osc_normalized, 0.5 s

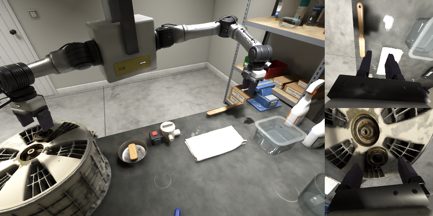R 278 -461 1089, 11 -12 -99, -75 -66 0, 84. L 484 463 1010, 0 0 -100, 97 -25 0, 34. Base. Camera 870 -283 1468, -68 39 -63, 53 85 -5

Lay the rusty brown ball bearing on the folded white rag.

[0.048, -0.024, -0.254, -0.007, -0.011, -0.001, -0.79, 0.000, 0.000, 0.000, 0.000, 0.000, 0.000, 0.27, 0.000, 0.000, 0.000]
